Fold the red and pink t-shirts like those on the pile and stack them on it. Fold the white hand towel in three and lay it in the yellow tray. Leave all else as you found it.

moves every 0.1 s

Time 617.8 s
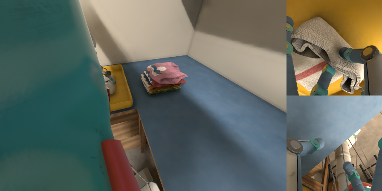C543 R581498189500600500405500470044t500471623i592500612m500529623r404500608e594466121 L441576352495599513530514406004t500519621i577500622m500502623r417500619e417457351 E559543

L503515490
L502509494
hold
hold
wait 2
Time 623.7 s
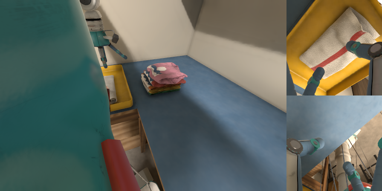C543 R581498189500600500405500470044t500471623i592500612m500529623r404500608e594466121 L454547356500600500530500405050t500532623i596500608m500469623r404500608e419433343 E559543

hold
L499500500
hold
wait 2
L512496503t500509500m500491500
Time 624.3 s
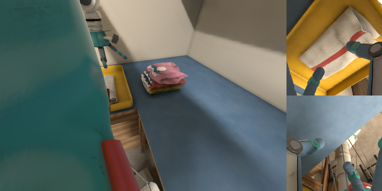C543 R581498189500600500405500470044t500471623i592500612m500529623r404500608e594466121 L454548356500600500530500405050t500532623i596500608m500469623r404500608e419433343 E559543

L524493507t500517500m500483500
L529492509500500501500t500517500m500482500
L529493509
L529494508499500501500
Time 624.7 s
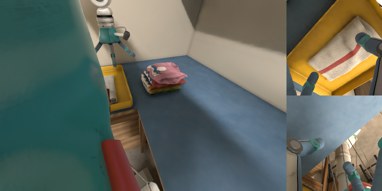C543 R581498189500600500405500470044t500471623i592500612m500529623r404500608e594466121 L465545360498600500530501405084t500549623i596500608m500452623r404500608e419440346 E559543

L528495508499500501500
L528495508500500501500
L528496508500500501500
L527497508
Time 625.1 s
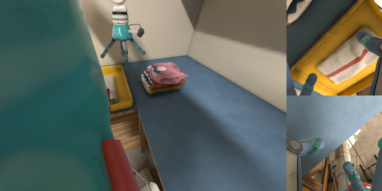C543 R581498189500600500405500470044t500471623i592500612m500529623r404500608e594466121 L478544363497600499530500405087t500550623i596500608m500450623r404500608e420451351 E559543

L527498508500500501500
L527498507500500501500
L527499507500500501500
L527500508499500502500
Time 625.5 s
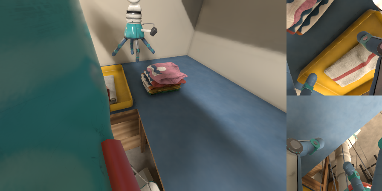C543 R581498189500600500405500470044t500471623i592500612m500529623r404500608e594466121 L489543367495600499531500405087t500550623i596500608m500450623r404500608e426464356 E559543

L528501508499500503500
L530502508499500503500
L531504508500500503500
L532505507500501503500
